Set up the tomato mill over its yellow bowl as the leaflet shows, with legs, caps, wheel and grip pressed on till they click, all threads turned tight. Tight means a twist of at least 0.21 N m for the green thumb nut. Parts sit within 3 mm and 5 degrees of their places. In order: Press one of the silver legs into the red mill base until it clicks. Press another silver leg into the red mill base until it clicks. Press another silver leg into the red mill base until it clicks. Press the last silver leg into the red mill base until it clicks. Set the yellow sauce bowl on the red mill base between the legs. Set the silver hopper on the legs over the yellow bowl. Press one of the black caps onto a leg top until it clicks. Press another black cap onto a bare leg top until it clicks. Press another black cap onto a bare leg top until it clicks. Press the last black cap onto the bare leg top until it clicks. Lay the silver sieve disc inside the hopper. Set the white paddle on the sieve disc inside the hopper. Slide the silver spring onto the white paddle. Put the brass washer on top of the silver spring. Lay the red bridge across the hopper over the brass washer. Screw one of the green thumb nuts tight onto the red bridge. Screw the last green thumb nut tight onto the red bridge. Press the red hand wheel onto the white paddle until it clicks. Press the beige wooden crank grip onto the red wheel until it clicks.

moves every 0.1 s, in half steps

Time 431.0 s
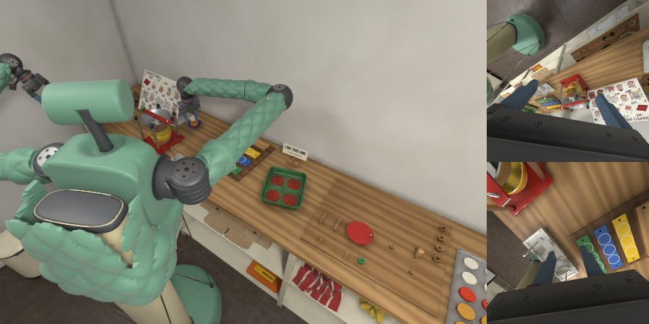C544 R424713547500600500585500553046e538646492 L254671536542590505488500599110e198666419

R595514439500486500500
R593512438500486500500
R594514434500484500500
R592514436498484500500
R592516434498484500500e565514418
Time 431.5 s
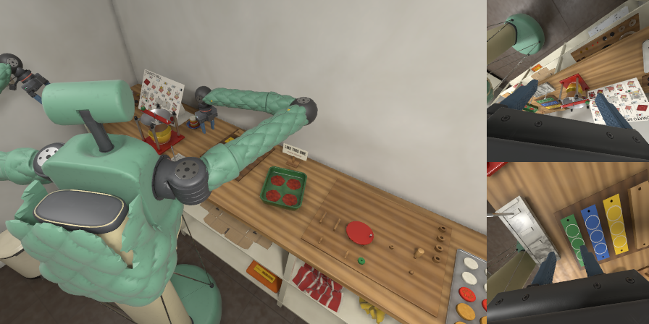C544 R446717532500600500577500564046e560649470 L254671536542590505488500599110e198666419

R590516435500484500500e562510413
R592514434500484500500
R592514432500484500500
R590516432500484500500
R592516432498484500500e545516395
